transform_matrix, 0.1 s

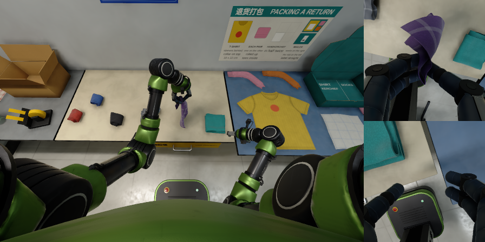R 402 -311 890, 28 0 -96, -26 -96 -8, 55, tips 0 -36 145, 12 36 147, -12 36 147. L 544 0 1051, 0 -3 -100, 18 -98 3, 0, tips 0 6 144, 12 -6 145, -12 -7 143. Base. Head 0 62. Camera 97 -1 1665, 47 0 -88, 0 -100 0
right matrix: 0.926 -0.256 0.277 0.402 -0.267 -0.964 0.002 -0.311 0.266 -0.075 -0.961 0.890; gripper: 0.055; thumb: 0.000 -0.036 0.145; index: 0.012 0.036 0.147; middle: -0.012 0.036 0.147
left matrix: 0.983 0.181 0.005 0.544 0.181 -0.983 -0.032 0.000 -0.001 0.032 -0.999 1.051; gripper: 0.000; thumb: 0.000 0.006 0.144; index: 0.012 -0.006 0.145; middle: -0.012 -0.007 0.143
base: 0.000 0.000 0.000
head: 0.000 1.084

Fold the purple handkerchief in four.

right matrix: 0.926 -0.256 0.277 0.402 -0.267 -0.964 0.001 -0.311 0.267 -0.075 -0.961 0.891
left matrix: 0.990 0.138 0.010 0.544 0.138 -0.988 -0.075 0.008 -0.001 0.076 -0.997 1.030; thumb: 0.000 0.000 0.141; index: 0.012 0.001 0.141; middle: -0.012 0.001 0.140
head: 0.003 1.083
